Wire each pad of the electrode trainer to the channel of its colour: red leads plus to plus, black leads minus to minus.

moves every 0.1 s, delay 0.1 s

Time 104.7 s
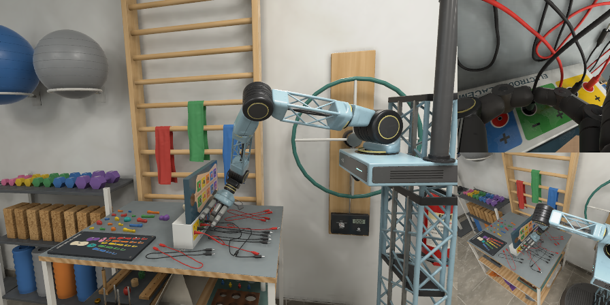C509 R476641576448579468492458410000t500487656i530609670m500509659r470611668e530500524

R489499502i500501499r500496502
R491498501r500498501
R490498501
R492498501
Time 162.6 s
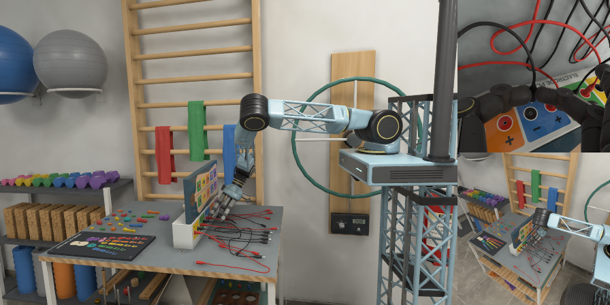C509 R487641597450581469489458410004t500485658i530593677m500512661r470593677e527510530

R489492506499498500500
R489495505
R491499503
R494501501i500501499r500501500
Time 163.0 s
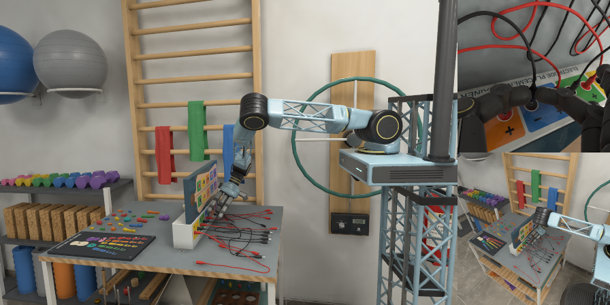C509 R483638599451581467490458410004t500485658i530593677m500512661r470593677e527509532

R496501500
hold
hold
hold
R498501499501500501500
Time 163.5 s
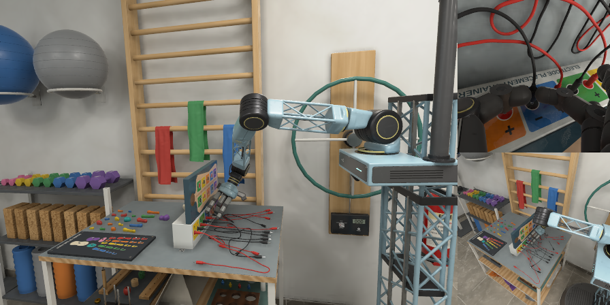C509 R482639599451581467490458410004t500485658i530594676m500512661r470594677e527510533

R495501499
R495501500
R496500501
R498500501
